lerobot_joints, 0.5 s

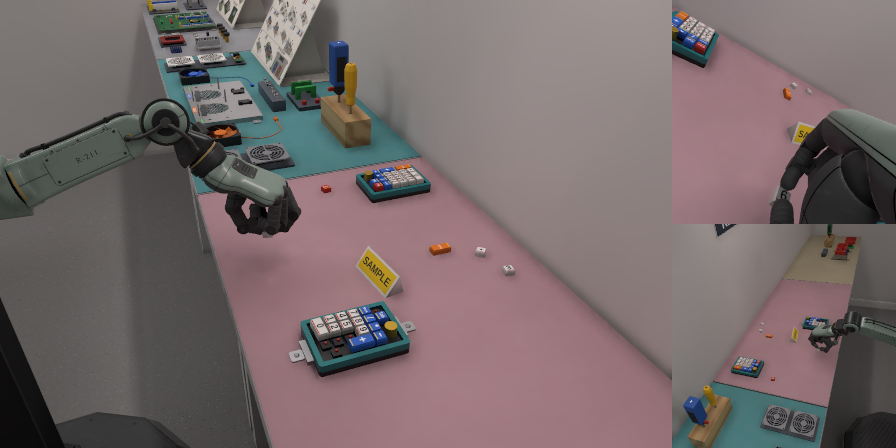R joints -31 -13 119 -20 -68 29, 462 172 53, 9 1 -100, 99 5 9, 4, tips 22 39 129, 24 70 131, 8 54 76, -14 51 67. Torso joints 764. Base. Camera 693 -621 603, -12 83 -54, 99 14 0
{"j1.pos": -31.0, "j2.pos": -13.4, "j3.pos": 119.3, "j4.pos": -19.6, "j5.pos": -68.4, "j6.pos": 29.0, "grip.pos": 4, "thumb_x.pos": 22.2, "thumb_y.pos": 38.8, "thumb_z.pos": 129.0, "index_x.pos": 24.4, "index_y.pos": 69.9, "index_z.pos": 130.8, "middle_x.pos": 8.0, "middle_y.pos": 54.1, "middle_z.pos": 75.9, "ring_x.pos": -13.6, "ring_y.pos": 51.3, "ring_z.pos": 67.0, "t1.pos": 763.9, "forward.pos": 0.0, "left.pos": 0.0, "turn_left.pos": 0.0}

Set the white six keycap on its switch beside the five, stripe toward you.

{"j1.pos": -8.1, "j2.pos": -9.5, "j3.pos": 114.8, "j4.pos": 2.5, "j5.pos": -60.9, "j6.pos": -3.4, "grip.pos": 0, "thumb_x.pos": 23.2, "thumb_y.pos": 45.7, "thumb_z.pos": 126.0, "index_x.pos": 25.0, "index_y.pos": 64.4, "index_z.pos": 127.8, "middle_x.pos": 8.1, "middle_y.pos": 53.4, "middle_z.pos": 76.5, "ring_x.pos": -13.6, "ring_y.pos": 51.3, "ring_z.pos": 66.8, "t1.pos": 763.9, "forward.pos": 0.1, "left.pos": 0.0, "turn_left.pos": 0.0}
